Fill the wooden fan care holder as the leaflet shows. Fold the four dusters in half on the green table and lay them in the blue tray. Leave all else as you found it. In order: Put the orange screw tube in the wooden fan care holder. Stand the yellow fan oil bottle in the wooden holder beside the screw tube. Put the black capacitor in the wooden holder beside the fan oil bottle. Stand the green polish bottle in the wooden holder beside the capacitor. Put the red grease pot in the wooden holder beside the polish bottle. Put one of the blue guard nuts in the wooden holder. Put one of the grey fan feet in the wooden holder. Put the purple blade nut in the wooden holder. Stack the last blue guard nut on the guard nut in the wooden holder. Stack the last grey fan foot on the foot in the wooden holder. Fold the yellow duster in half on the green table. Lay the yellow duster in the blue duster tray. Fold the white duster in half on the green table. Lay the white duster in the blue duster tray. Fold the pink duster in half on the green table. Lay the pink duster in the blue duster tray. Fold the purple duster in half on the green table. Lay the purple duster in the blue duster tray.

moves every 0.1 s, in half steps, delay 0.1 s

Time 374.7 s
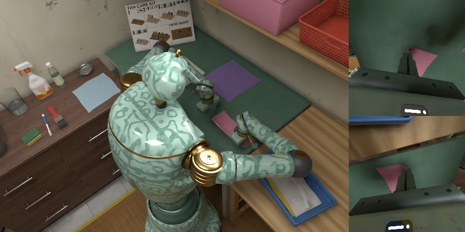C552 R539801432493599510419500441002e575728364 L506801477507599492581500559002e452725528

R533438521 L533438521
R535438523502500502500 L533438523
R533438523 L535438523498500498500
R534440519 L534440519
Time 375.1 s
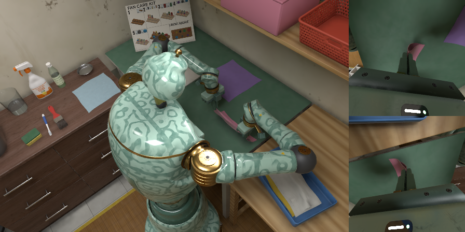C552 R546790437492599510420500441002e576722364 L513790481507599490581500559002e453719528

R527446506502502500500 L531446509498502498500
R522452491502506500500 L529452496500506500500
R517456482502506500500 L528454488500506500500
R517456482500506500500 L528454488500506500500
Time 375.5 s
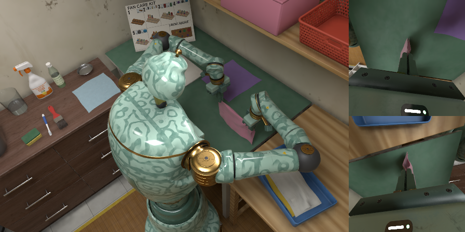C552 R551778437492599511418500443002e576716362 L520778483507599489582500557002e456713528

R517454484500506502500 L526456490498506498500
R519456485500506502500 L526456492498506498500
R519456485502506500500 L526454490498506500500
R517458484 L524458489500506500500
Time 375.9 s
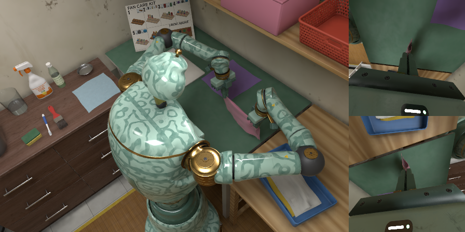C552 R556768433492599513415500447002e576710355 L526767480507599488585500553002e461706525

R510474489500502500500 L515474492
hold
hold
R498500502
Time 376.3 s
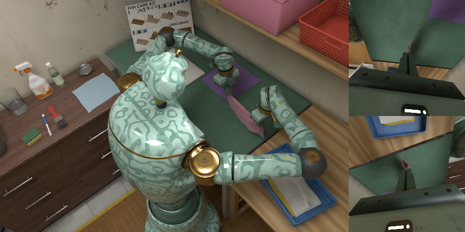C552 R557764432492599513415500447002e576708353 L528764479508599488585500552002e463704524

hold
hold
hold
B500496500
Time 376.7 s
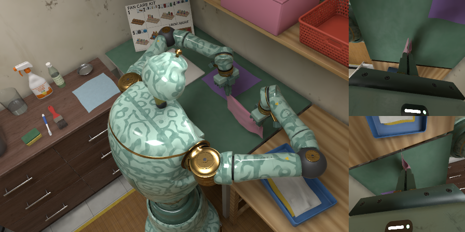C552 R557764432492599513415500447002e576708354 L528764479508599488585500552002e463704524

B500488500
B500479501
L503498494500500500500 B500470501
B499462501
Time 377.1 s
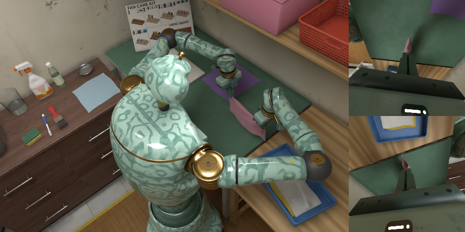C552 R561764427493599513415500447002e579708350 L532764475508599488585500552002e466704520

B499455502
B500450502
B500446502
B499443502
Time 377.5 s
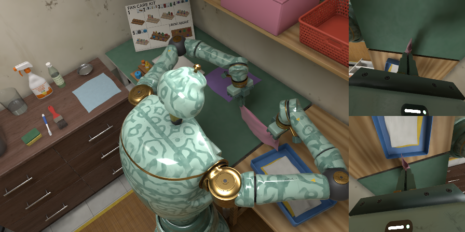C552 R572764412492599513415500447002e590708336 L543764459508599488585500553002e476705505

B499441502
B500442502
B500445502
L500500502 B499449502
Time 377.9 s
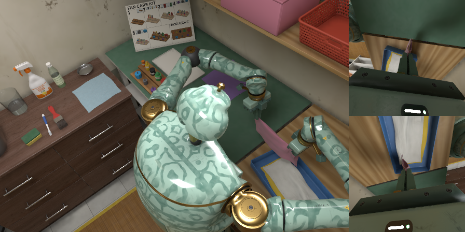C552 R587764392492599513416500446002e605708316 L558764439508599488585500553002e490704485

B499453502
B500459501
B500467501
B500476501
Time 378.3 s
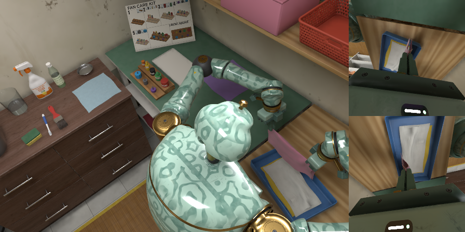C552 R599764377492599513416500446002e618708300 L569764423508599488584500553002e502704468

B500485500
hold
hold
hold
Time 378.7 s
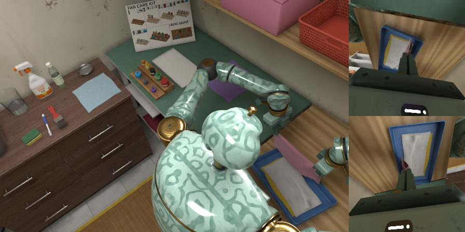C552 R602764373492599513416500446002e622708295 L572764419508599488584500554002e506704463

hold
hold
hold
hold
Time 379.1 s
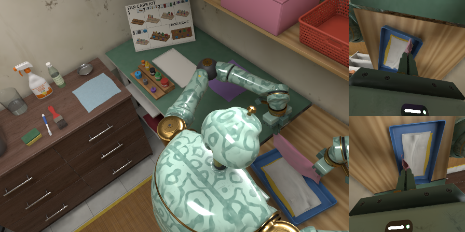C552 R602764373492599513416500446002e622708295 L572764420508599488584500554002e506705463

hold
hold
hold
hold
hold
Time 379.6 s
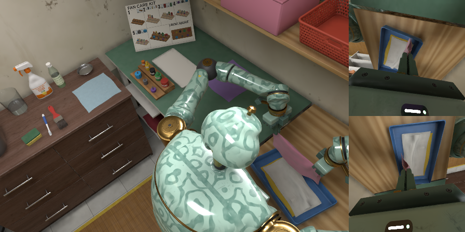C552 R602764373492599513416500446002e622708295 L572764420508599488584500554002e506704463

hold
R503502490500504500500 L509502493500502500500
R509508479500506500500 L518506487500506500500
R517512468500510500500 L529510480500510500500
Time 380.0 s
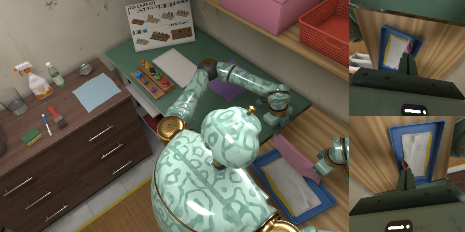C552 R602765372493599513415500447002e622708294 L573765419508599487585500553002e507705462

R520514463500514500500 L538514477500512500500
R520516461500514500500 L540516476500512500500
R520520465500512500500 L538516475500510498500
R514528474500510500500 L529520480500508498500
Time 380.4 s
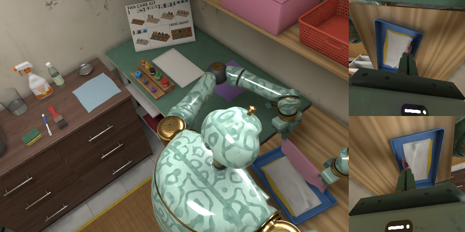C552 R607768364494599514411500455002e621710286 L581768414506599487589501545002e515706458

R506536485 L520530487500508498500
R499540492 L509538491
R491540495 L497542495
R481538491 L483542491
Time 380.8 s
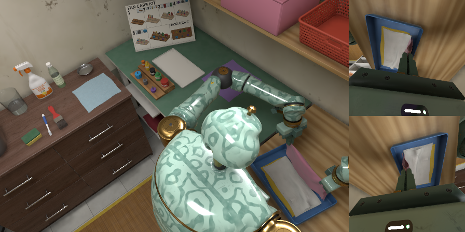C552 R607778361494599514409500458002e621715281 L585776411506599487591500541002e520711454

R472534488 L474538488
R468534485 L470534487
R470534485 L470534485
R470534485 L468536485
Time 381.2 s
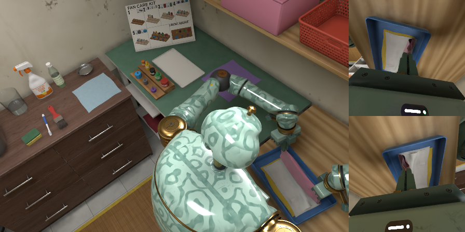C552 R602784358494599514409500458002e620718280 L580783409507599487591499541002e518715456

R472536488 L470536487
R472536488 L470538485
R472536488 L470538485
R472536486 L472538486
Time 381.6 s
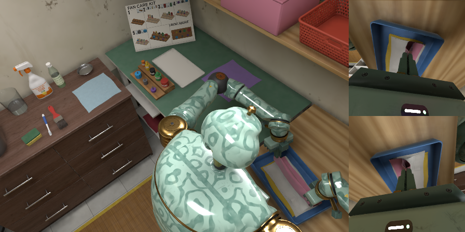C552 R595793355494599514409500458002e619723280 L573793406507599487591500541002e515721457

R472536486 L472538488
R472536488 L470538487
R472536488 L470536487
R474534488 L474534486
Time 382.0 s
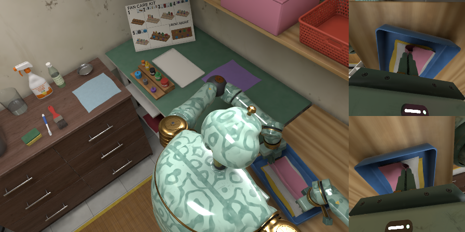C552 R590801353494599514409500458002e619727279 L567800403507599487591500541002e513725458

R477530489 L477530489
R483524491 L481526491
R487516494 L487518494
L492508497
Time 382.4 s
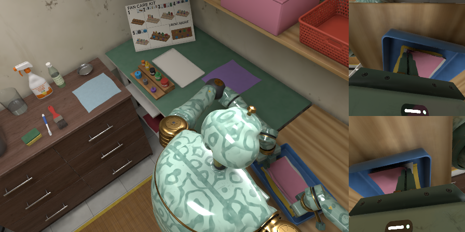C552 R586807351494599514409500458002e618731280 L563807401507599487591500541002e512729458

hold
hold
hold
hold
R496500497500500500510 L498500500500500500510
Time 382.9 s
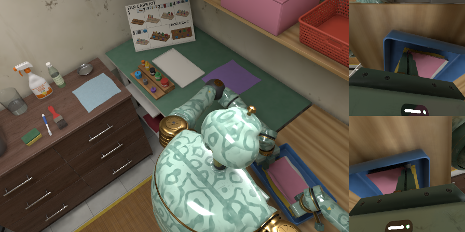C552 R585807351494599514409500458002e618732280 L562807401506599487591500541002e512730458

R494502497500500500523 L494500497500500500523
R492502497 L492500497
R492498497 L492498497
R494488497 L494490497
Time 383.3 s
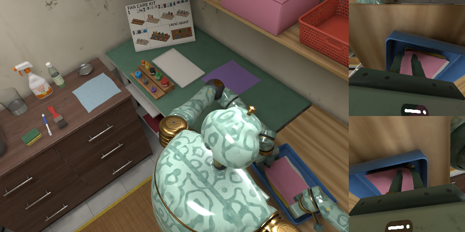C552 R584808350494599514409500458025e618732280 L561807401507599487591500541025e511730458

R498476498 L498478498
R502458500 L502458500
R506444503 L504442503
R506438503 L506436503
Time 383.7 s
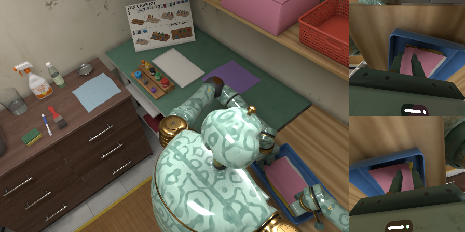C552 R584801350494599514409500458025e618730279 L561801401507599487591499542025e511727459

R507440507498500500497e507466507 L507440507500500502497
R514460530498496500500e511472532 L508460526502496502500
R522480558496492499496 L511480548504492503494
R526490571496490497500 L511490560504490503500
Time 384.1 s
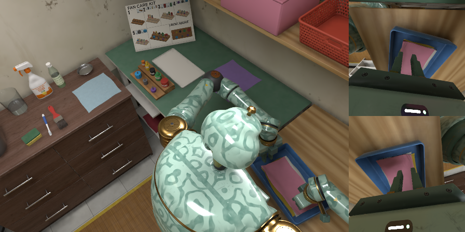C552 R587790357494599512410500456018e621722285 L563790406506599488590500544018e510719461

R526490571496490497495 L511490560504490503495
R526488569496490497500 L509490558504490503500
R526488569496490497496 L509490558504490501496
R526490569496492497500 L509490560504490501500
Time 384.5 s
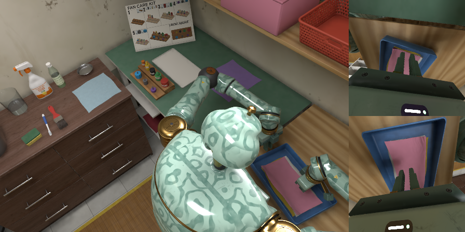C552 R593788372495599509414500449009e622720300 L566788419505599491586500551008e505716463

R526490569498492498500 L511490560504490503500
R526488569498490498500 L511490560506490503500
R526488569497490495491 L509490558506492503492
R526490569497490495500 L509490558504492503500
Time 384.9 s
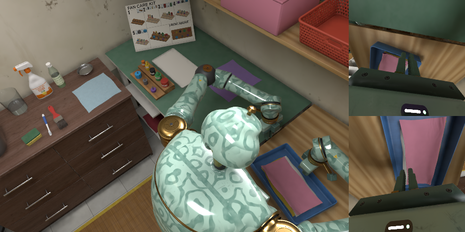C552 R598786385495600506417500444000e621719311 L568786430504600494583500556000e503714465

R525490564498492498500 L510490554504490503500
R516492541500494498500 L505494533
L500496510
L500498500
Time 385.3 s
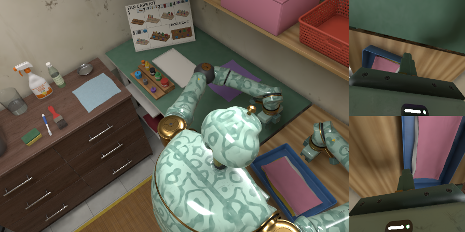C552 R603785396497600504420500440000e618717323 L569785440503600495580501560000e502712465

hold
hold
B500503500
B500509500
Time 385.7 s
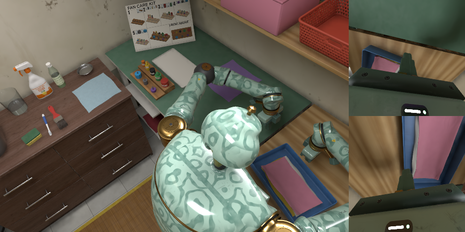C552 R602785396497600504420500439000e618717323 L570785440503600496580500560000e502712465

B500516500
B500522500
B500529500
B501534499
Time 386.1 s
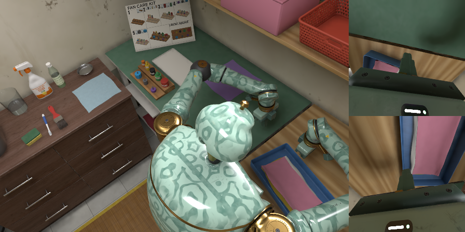C552 R598785402497600505420500439000e614717328 L565785446503600496580500560000e499712470

B501540499
B500545499
B500549499
B501553500
